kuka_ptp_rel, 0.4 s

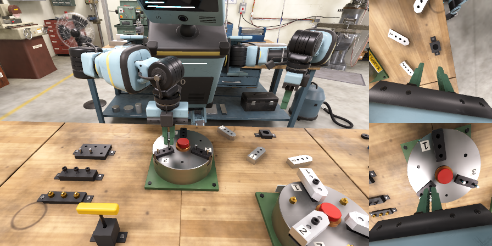R joints 129 20 -91 82 99 -93 66, 558 -79 124, 0 0 -100, 7 100 0, 7. L joints 132 71 -82 120 -76 105 -73, 410 345 171, 0 0 -100, -83 56 0, 34. Torso joints 378. Base. Camera 1016 -58 480, -84 5 -54, 5 100 2

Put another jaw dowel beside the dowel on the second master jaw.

R: PTP_REL {A1 -1.10, A2 0.00, A3 -0.34, A4 0.37, A5 -0.91, A6 0.89, A7 0.27}
R: GRIP(0.0)
